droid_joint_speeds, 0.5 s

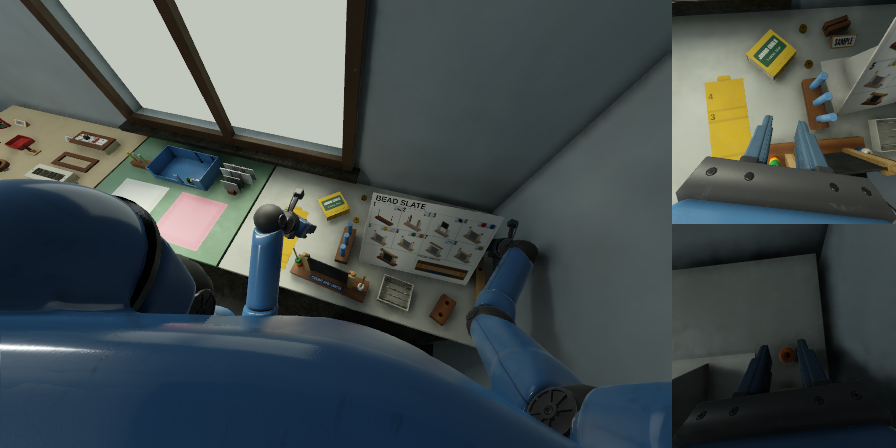R joints 28 25 58 23 -56 136, 640 -436 46, 55 6 -83, 12 -99 0, 37. L joints 10 -13 135 14 -95 156, 427 219 207, 48 -17 -86, -33 -95 0, 33. Torso joints 739. Base. Camera 94 19 868, 48 14 -87, 29 -96 0

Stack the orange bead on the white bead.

[-0.01, 0.08, -0.29, 0.05, 0.20, -0.07, 0.60, 0.00, 0.00, 0.00, 0.00, 0.00, 0.00, 0.65, 0.000, 0.000, 0.000, 0.000]
